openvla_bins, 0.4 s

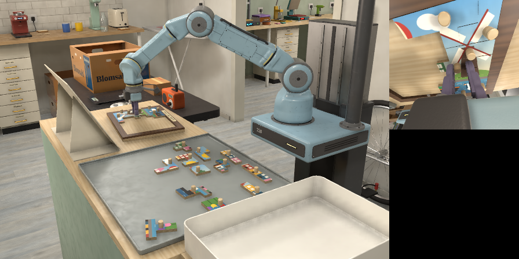R -241 -73 1667, 2 93 36, -39 -32 86, 21. Base. Camera 1417, -2 -93 -36

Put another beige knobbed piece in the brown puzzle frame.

128 116 121 128 128 128 73 128 128 128
